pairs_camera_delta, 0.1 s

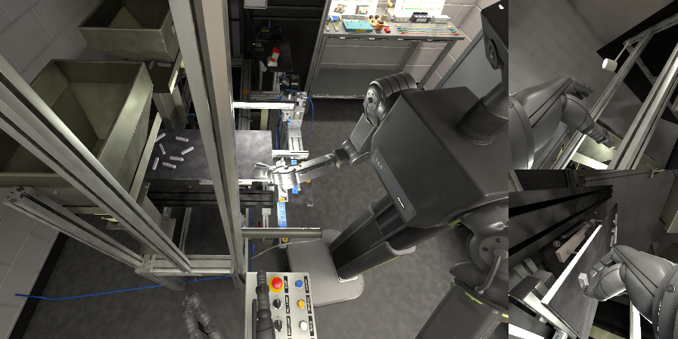R 27 7 1047, -2 -19 98, -100 -1 -2, 11, tips 12 22 104, 12 56 106, 6 36 62, -8 34 55, -18 33 50. L -30 156 300, -31 -86 41, 82 -3 56, 81, tips 13 10 103, 18 -89 104, 3 -89 105, -11 -90 102, -24 -88 86. Base. Camera 1793, 2 -56 -83

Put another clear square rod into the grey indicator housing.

R: position x=+1 y=-13 z=-11 rotation rx=-6.0 ry=-0.2 rz=-0.1 grip=+1 thumb thumb_x=+0 thumb_y=-1 thumb_z=+0 index index_x=+0 index_y=+0 index_z=+0 middle middle_x=+0 middle_y=+0 middle_z=+0 ring ring_x=+0 ring_y=+0 ring_z=+0 little little_x=+0 little_y=+0 little_z=-1 | L: position x=+0 y=+0 z=+0 rotation rx=+0.0 ry=-0.1 rz=+0.0 | base forward=+0 left=+0 turn_left=+0.0
